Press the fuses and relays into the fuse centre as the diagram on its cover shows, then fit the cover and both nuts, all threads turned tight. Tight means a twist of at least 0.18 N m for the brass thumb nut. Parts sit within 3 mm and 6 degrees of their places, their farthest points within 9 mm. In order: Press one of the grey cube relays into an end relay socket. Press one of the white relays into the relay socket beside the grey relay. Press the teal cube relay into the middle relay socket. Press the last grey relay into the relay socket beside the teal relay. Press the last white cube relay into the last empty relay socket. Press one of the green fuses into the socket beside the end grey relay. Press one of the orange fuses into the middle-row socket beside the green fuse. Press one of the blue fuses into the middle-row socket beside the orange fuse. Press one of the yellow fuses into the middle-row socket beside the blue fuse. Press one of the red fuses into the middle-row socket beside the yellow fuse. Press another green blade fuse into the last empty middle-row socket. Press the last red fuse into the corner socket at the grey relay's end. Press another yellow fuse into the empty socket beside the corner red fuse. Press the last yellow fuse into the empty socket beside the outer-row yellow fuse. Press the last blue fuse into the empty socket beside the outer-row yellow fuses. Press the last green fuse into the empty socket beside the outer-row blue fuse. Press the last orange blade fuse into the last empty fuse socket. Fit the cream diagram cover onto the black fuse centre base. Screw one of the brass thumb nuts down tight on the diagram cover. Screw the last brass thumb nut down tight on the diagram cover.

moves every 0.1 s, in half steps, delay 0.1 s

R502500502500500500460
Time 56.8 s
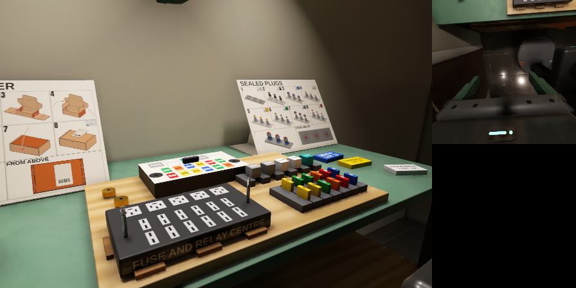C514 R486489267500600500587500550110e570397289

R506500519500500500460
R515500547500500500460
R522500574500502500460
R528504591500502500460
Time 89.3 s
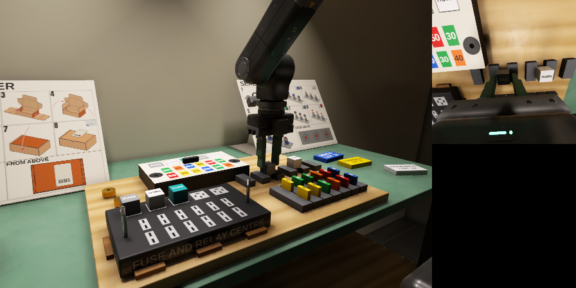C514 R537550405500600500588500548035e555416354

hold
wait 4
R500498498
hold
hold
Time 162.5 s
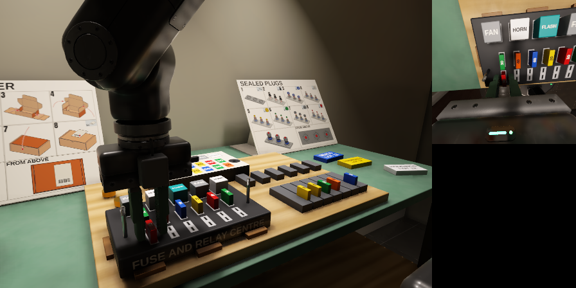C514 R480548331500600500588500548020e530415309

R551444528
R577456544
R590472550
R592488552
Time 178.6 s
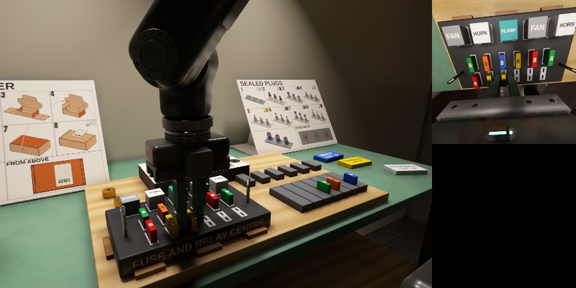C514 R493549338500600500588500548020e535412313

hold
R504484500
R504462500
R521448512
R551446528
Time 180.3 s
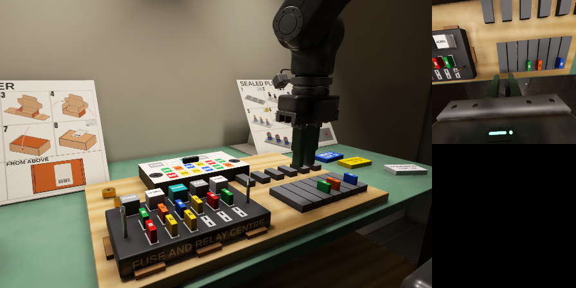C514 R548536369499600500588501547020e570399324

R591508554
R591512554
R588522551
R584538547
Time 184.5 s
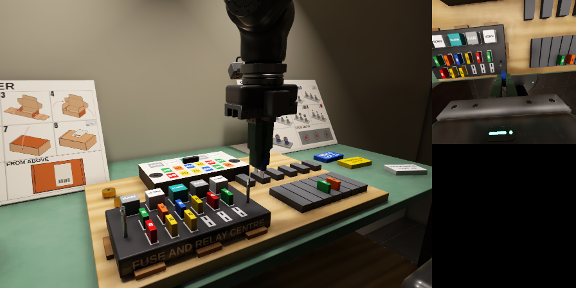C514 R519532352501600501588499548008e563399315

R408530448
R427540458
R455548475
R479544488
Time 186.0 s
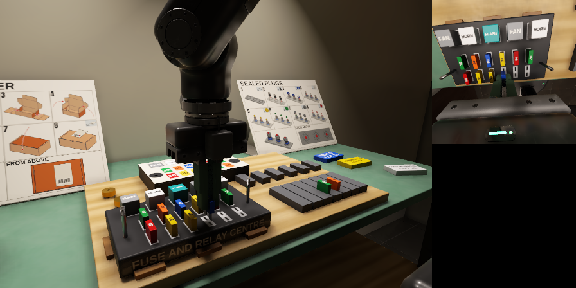C514 R500544342500600500588500548008e542408314

R502508500
R502518500
R502526500
R502528500
R502532500
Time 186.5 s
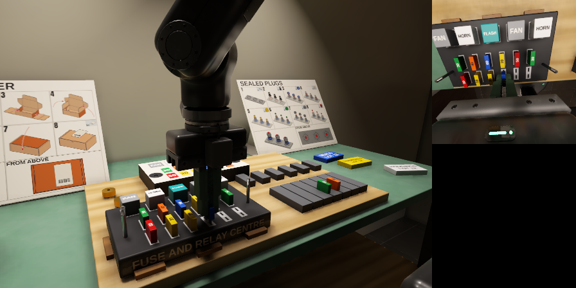C514 R500547342500600500588500548008e539409315

R502536500
R502520500
R502504500
R502500500
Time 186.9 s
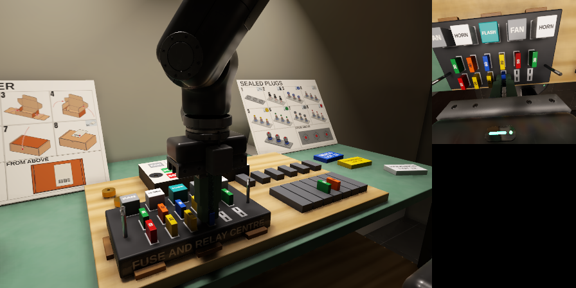C514 R500549342500600501588500548008e538410315

hold
hold
R502500500498500500512
hold
hold
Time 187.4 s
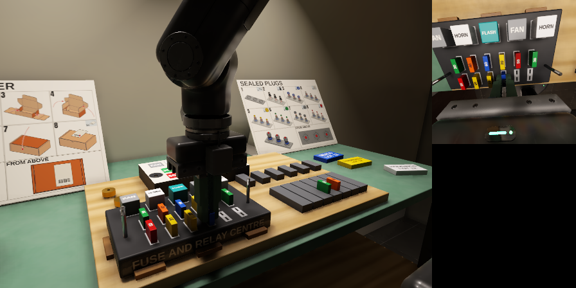C514 R500549342500600500588500548008e538410315

hold
hold
hold
R502486500
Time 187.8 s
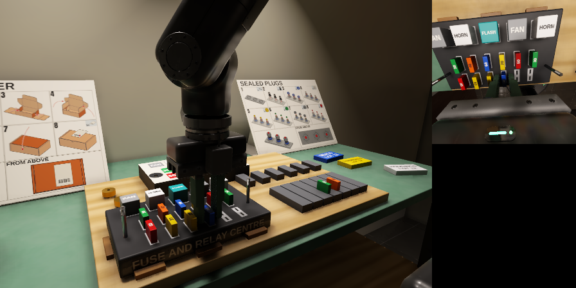C514 R500549342500600500588500548020e538410315

R504462500
R517446508
R543440523
R565452537
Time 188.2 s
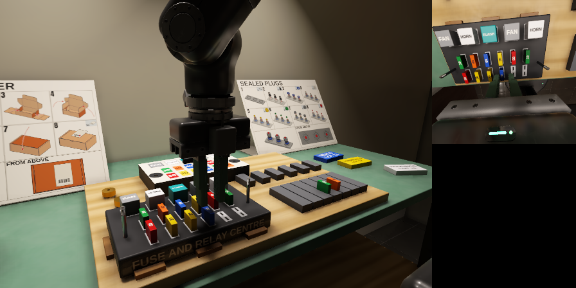C514 R502541343500600500588500548020e544407314

R577474544
R584492547
R586498549
R586498551
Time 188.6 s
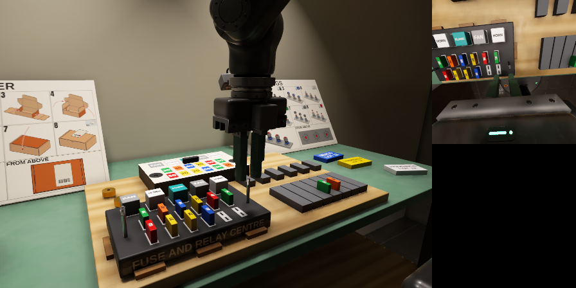C514 R519536353499600499588501547020e557401317

R586500551
R586502549
R586504549
R586508549502500498500
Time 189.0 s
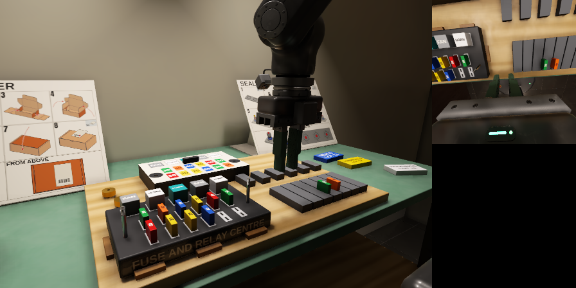C514 R538536363499600499588501547020e565400321

R586514549
R582524547
R575538544
R556550534
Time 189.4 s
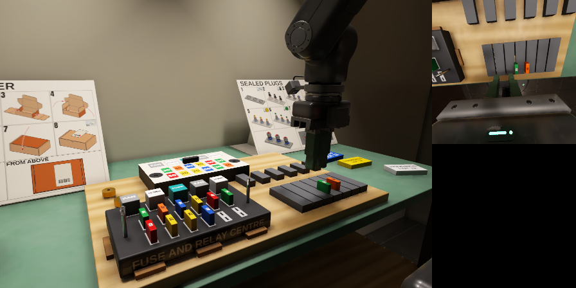C514 R556540373499600500588501547020e569400329

R528556517
R509550505
R502534500
R502516500
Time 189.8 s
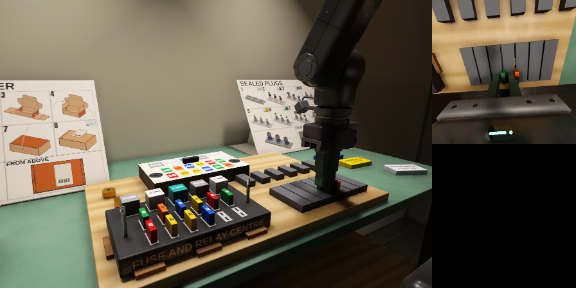C514 R561551377500600500588500547020e565406342

hold
R500500498
hold
hold
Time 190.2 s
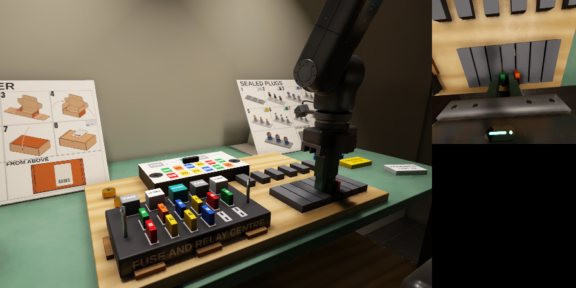C514 R561552377500600500588500547020e564407344

hold
hold
R500500498
hold
hold
hold
R500498500500500500480
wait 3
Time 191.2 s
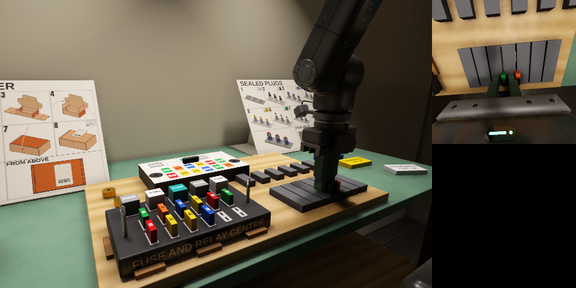C514 R561552377500600500588500547018e564407344

hold
hold
R500484498
R500456498
R487434489
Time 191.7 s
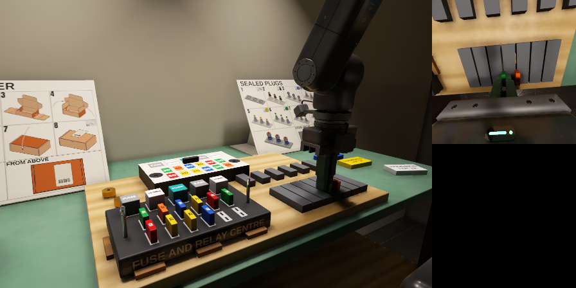C514 R561551377500600500588500547008e564407343

R465426476
R444434464
R427450456
R418468451
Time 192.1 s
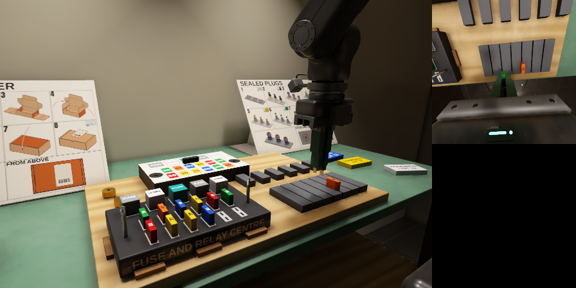C514 R554537372500600500588499547008e571399327

R414480449
R412486448
R412492448
R412498448
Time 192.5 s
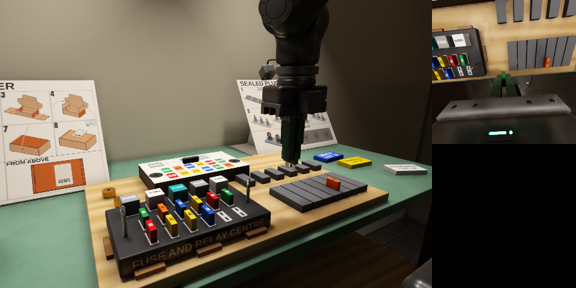C514 R535531362501600500588499547008e568398318

R412504448
R414516449
R418530451
R435544461
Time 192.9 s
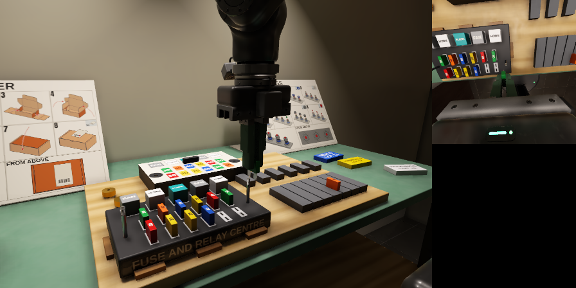C514 R516532351501600500588499547008e559400315

R463554478
R485548492
R498530498
R502514500
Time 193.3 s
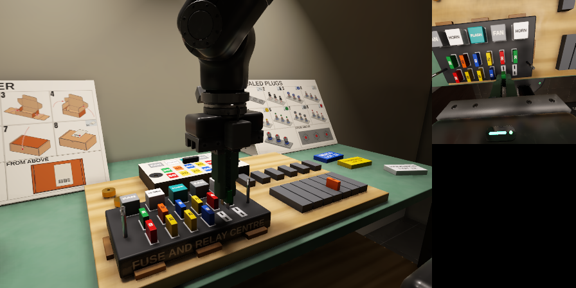C514 R507542345501600500588500547008e546406315

hold
hold
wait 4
R504498502
hold
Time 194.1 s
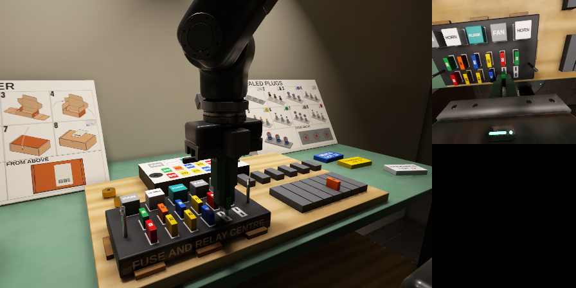C514 R507544345500600500588500547008e545406316

hold
hold
R500508500
R500518500
R502526500
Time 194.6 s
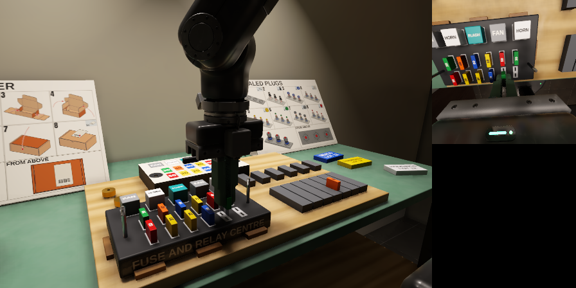C514 R507545345500600500588500547008e544407316

R502528500
R502532500
R502536500
R502516500
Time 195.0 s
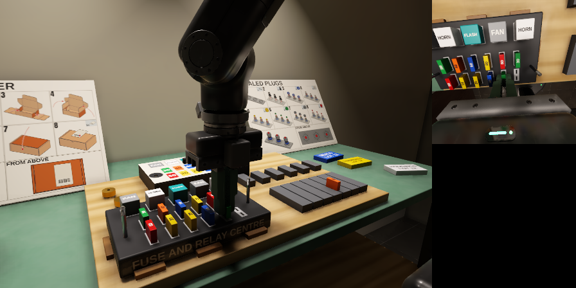C514 R507549345500600500588500547008e540409318

R502504500
R502500500
hold
hold
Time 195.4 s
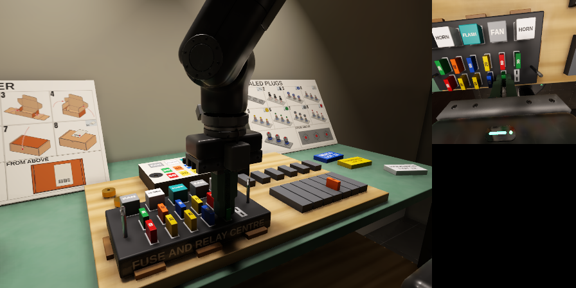C514 R507549346500600500588500547008e541409317

R502500500500500500512
hold
hold
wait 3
R502486500
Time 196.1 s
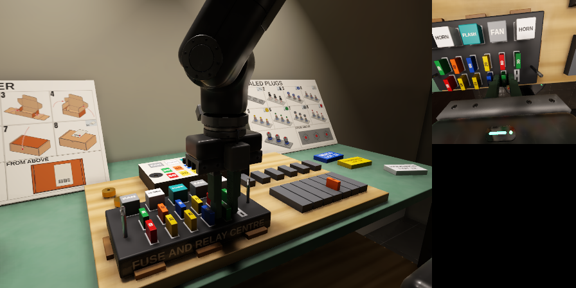C514 R507549345500600500588500547020e540409317

R502464500
R513444507
R534436518
R558450532
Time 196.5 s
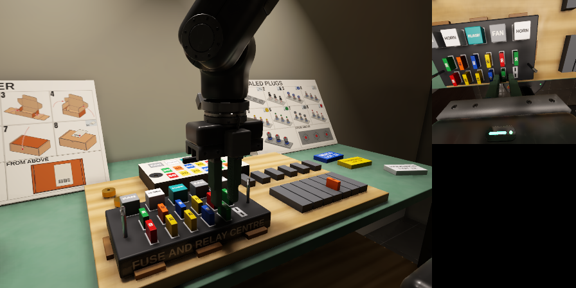C514 R507543346500600500588500547020e547405316

R575476542
R586494549
R588500551
R588500551
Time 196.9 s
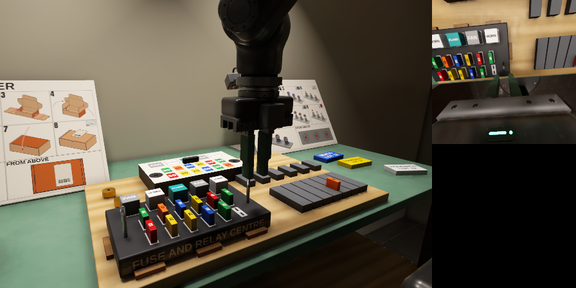C514 R522536354500600500588500547020e559401318

R588500551
R588502551
R588504551
R588508551
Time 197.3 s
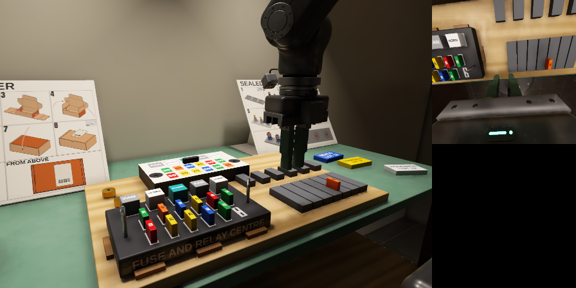C514 R541536365500600500588500547020e567399323

R586512551
R582524549
R578540546
R558550534
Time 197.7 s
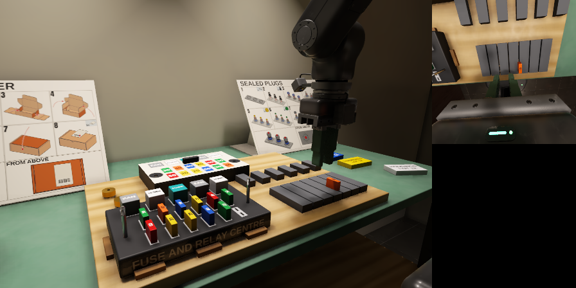C514 R560539375499600500588501547020e572400331

R530556517
R511550505
R502534500
R500516500500500500500
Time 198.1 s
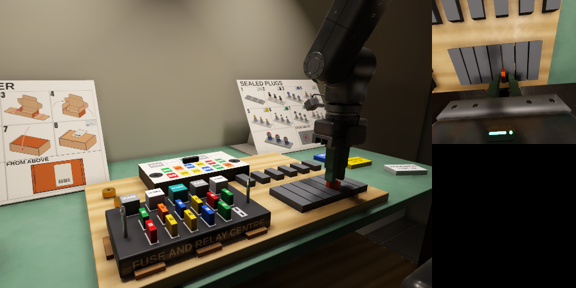C514 R568550380500600500588500547020e569406345

R500506498
hold
hold
hold
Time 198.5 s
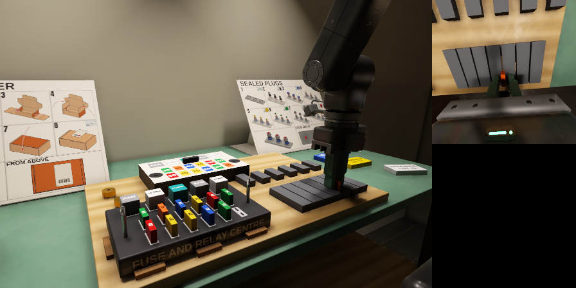C514 R568553380500600500588500547020e568408347

hold
hold
hold
hold
R500500498500500500480
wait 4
R500498500
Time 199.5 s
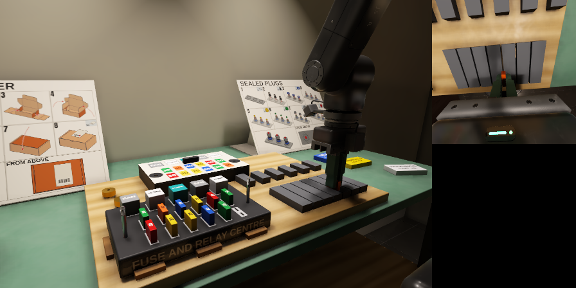C514 R568553380500600500588500547008e568408347

R500482500
R500456498
R487432489
R465418478
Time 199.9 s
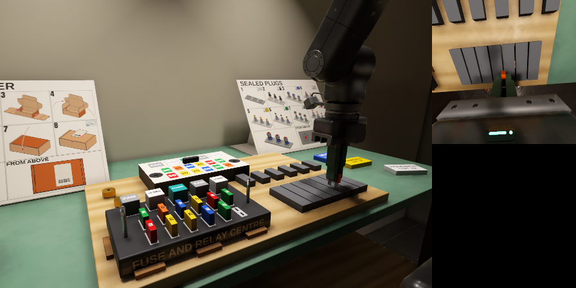C514 R567546380500600500588500547008e570405343

R444422464
R426440454
R414458449
R407472446
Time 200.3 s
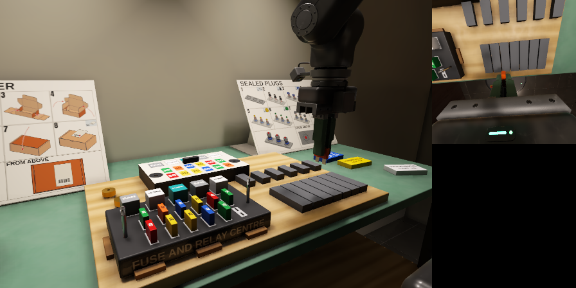C514 R554531372500600500588499547008e575398324

R405484444
R403492444
R403496444
R405500442
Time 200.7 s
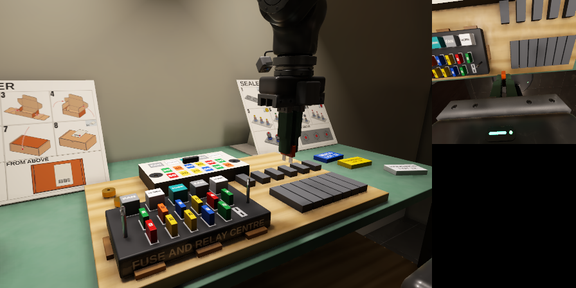C514 R533528360501600500588499547008e571397316

R412518448
R422548454
R444566468
R472566483
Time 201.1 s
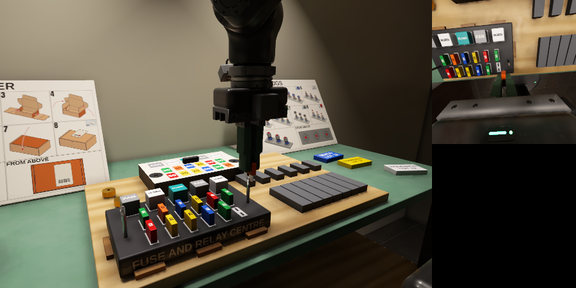C514 R515534350501600500588499548008e560400315

R491552495
R500532500
R502514500
hold
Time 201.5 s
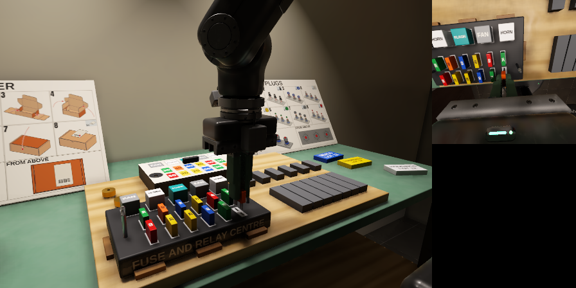C514 R513544349500600500588500547008e548405318

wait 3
R502500502
R504500502
hold
hold
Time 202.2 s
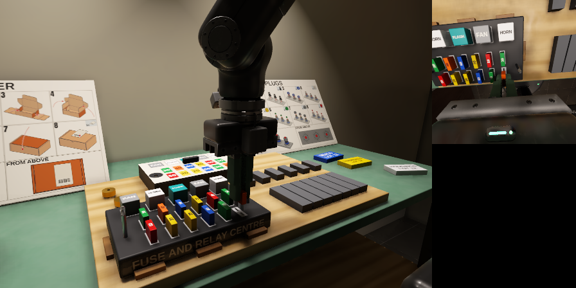C514 R513544349500600500588500547008e548405318

hold
R502508500
R502518500
R502526500
R502528500
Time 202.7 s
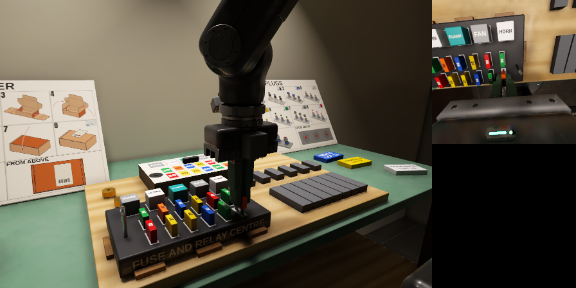C514 R513547349500600500588500548008e546406319

R502532500
R502534498
R502514500
R502502500
